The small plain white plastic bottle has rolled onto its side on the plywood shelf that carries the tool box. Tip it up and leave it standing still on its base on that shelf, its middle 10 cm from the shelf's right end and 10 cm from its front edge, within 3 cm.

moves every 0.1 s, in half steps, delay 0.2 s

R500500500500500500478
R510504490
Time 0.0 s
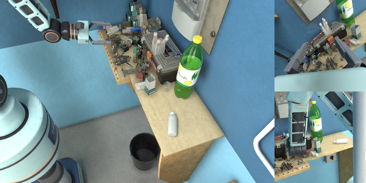C552 R469640447597516516508540409080e376545415

R524510473500504503500
R547518450506512509500
R567526428510522517500
R582530408516532526500
R589532399518540533500
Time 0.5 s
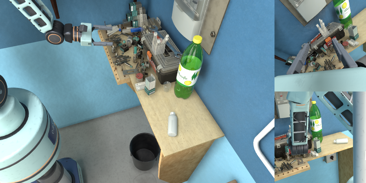C552 R474642443597519512503541409058e378546415

R592532394520546537500e556490471
R592532394522546538500e553494474
R591532396522546538500
R590530397522546538500
R588530396522546538500
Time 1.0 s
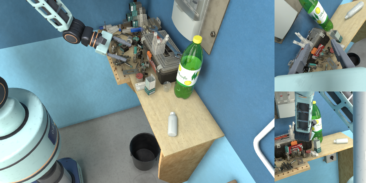C552 R493649422590542488467549420058e390544411

R586530399522546538500
R581530406522544538500
R575530411520544537500
R571530413520542537500e610516434
R569534412520546537500e612526438
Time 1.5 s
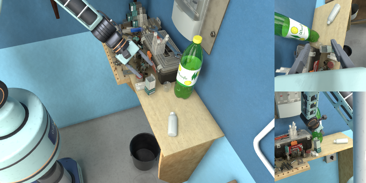C552 R511656400568567469430546445058e405546406

R569540412523548539500e617540434
R568550413525552543500e630556424
R564556416527554544500
R555562424525552543500
R546564434523546539500
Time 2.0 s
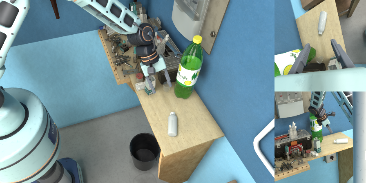C552 R526664382534587463406528480058e430552392

R534562446516534529500
R527556456510520517500
R518542471
R510526483502504501500
R505512494
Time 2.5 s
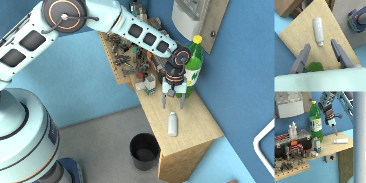C552 R535677369503595470401506509058e452569379

hold
hold
hold
R499520494
R501540488502500501500
R503564482503502500500
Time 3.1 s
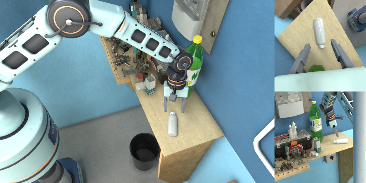C552 R536679368503595470401506510058e455572377

R504572481
R501570481
R500560483
R501544486
R503528490
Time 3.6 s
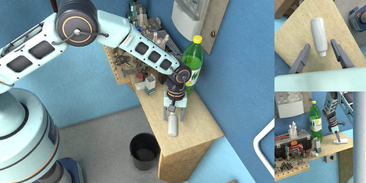C552 R537692365503596471401506511058e459578376

R501514496
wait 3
R498498499500500500476
hold
hold
R500500500
